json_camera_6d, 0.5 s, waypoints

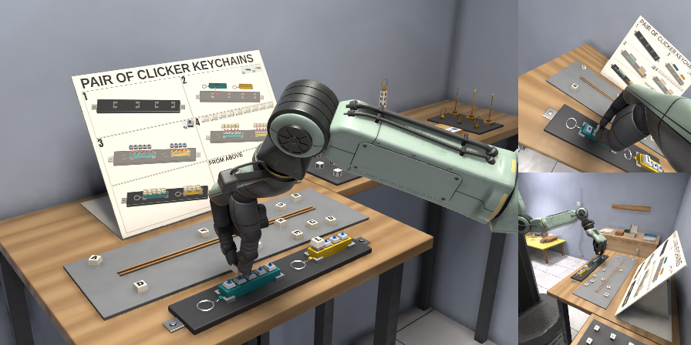R -28 123 815, 2 94 35, -55 -28 79, 0, tips 20 43 149, 22 72 151, 8 52 81, -13 50 71. Base. Camera 486, 0 -93 -38
{"arm": {"position": [-0.028, 0.123, 0.815], "rotation": [-0.836, 0.208, -0.507, -0.548, -0.284, 0.786], "gripper": 0.000, "thumb": [0.020, 0.043, 0.149], "index": [0.022, 0.072, 0.151], "middle": [0.008, 0.052, 0.081], "ring": [-0.013, 0.050, 0.071]}, "base": [0.000, 0.000, 0.000]}

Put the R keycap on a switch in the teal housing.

{"arm": {"position": [-0.028, 0.130, 0.816], "rotation": [-0.824, 0.241, -0.513, -0.564, -0.259, 0.784], "gripper": 0.000, "thumb": [0.020, 0.048, 0.147], "index": [0.022, 0.067, 0.149], "middle": [0.008, 0.052, 0.081], "ring": [-0.013, 0.050, 0.071]}, "base": [0.000, 0.000, 0.000]}
